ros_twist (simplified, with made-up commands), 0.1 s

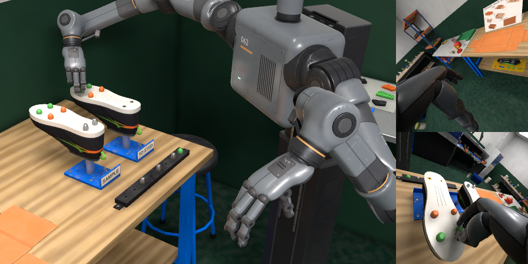R 451 -567 199, 1 0 -100, 24 97 0, 14, tips 17 30 124, 25 58 125, 6 62 125, -14 43 56. L 412 472 383, 0 0 -100, -100 0 0, 96, tips 17 13 122, 29 -106 123, 6 -107 125, -18 -107 121. Base. Camera 880 1077 978, -42 -77 -49, -89 45 5

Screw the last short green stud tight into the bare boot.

right_twist: {linear: {x: -0.005, y: -0.003, z: 0.010}, angular: {x: -0.02, y: -0.01, z: 2.23}}
right_gripper: {position: 0.023}
right_thumb: {thumb_x: 0.000, thumb_y: 0.000, thumb_z: 0.000}
right_index: {index_x: 0.006, index_y: 0.034, index_z: 0.001}
right_middle: {middle_x: 0.000, middle_y: 0.000, middle_z: 0.000}
right_ring: {ring_x: 0.000, ring_y: -0.005, ring_z: 0.025}
left_twist: {linear: {x: 0.000, y: 0.000, z: 0.000}, angular: {x: 0.00, y: 0.00, z: 0.00}}
left_gripper: {position: 0.096}
left_thumb: {thumb_x: 0.000, thumb_y: 0.000, thumb_z: 0.000}
left_index: {index_x: 0.000, index_y: 0.000, index_z: 0.000}
left_middle: {middle_x: 0.000, middle_y: 0.000, middle_z: 0.000}
left_ring: {ring_x: 0.000, ring_y: 0.000, ring_z: 0.000}
cmd_vel: {linear: {x: 0.000, y: 0.000}, angular: {z: 0.00}}
